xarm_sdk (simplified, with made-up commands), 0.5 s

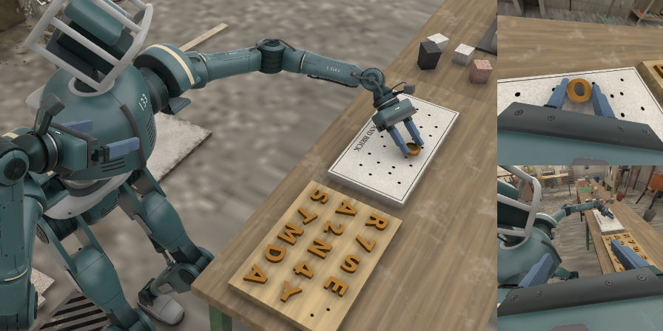R 279 -163 375, 2 93 -38, 99 4 13, 110. L 620 540 32, 79 -26 -55, -32 -95 0, 44. Base. Camera 928 -624 1020, -43 58 -69, 80 60 1
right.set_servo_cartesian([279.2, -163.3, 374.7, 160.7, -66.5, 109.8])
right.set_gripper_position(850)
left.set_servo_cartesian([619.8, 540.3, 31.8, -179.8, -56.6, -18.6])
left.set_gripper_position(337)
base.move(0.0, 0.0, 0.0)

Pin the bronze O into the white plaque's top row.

right.set_servo_cartesian([279.1, -163.4, 374.7, 160.7, -66.5, 109.8])
left.set_servo_cartesian([619.8, 540.4, 20.1, -179.9, -56.7, -18.5])
left.set_gripper_position(260)
